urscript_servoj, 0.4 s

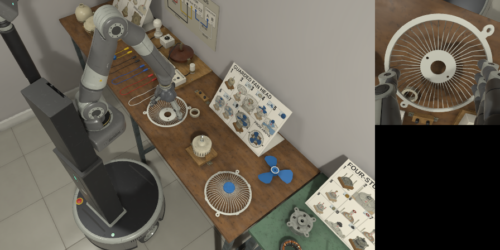R joints 19 19 2 136 -9 29 -114, 408 -112 89, 0 0 -100, -1 100 0, 152, tips 0 -91 176, 30 90 179, 0 91 178, -30 90 178. Torso joints 768. Base. Camera -333 -897 1388, 45 39 -80, 65 -76 0
servoj([0.3330, 0.3385, 0.0268, 2.3702, -0.1575, 0.5030, -1.9911])
rq_move(0)
set_thumb([0.000, -0.091, 0.176])
set_index([0.030, 0.090, 0.179])
set_middle([0.000, 0.091, 0.178])
set_ring([-0.030, 0.090, 0.178])
set_torso([0.768])
set_base([0.000, 0.000, 0.0000])

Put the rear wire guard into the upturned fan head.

servoj([0.3365, 0.3133, 0.0290, 2.3658, -0.1651, 0.5400, -2.0024])
set_thumb([0.000, -0.107, 0.168])
set_index([0.030, 0.101, 0.174])
set_middle([0.000, 0.090, 0.178])
set_ring([-0.030, 0.100, 0.174])
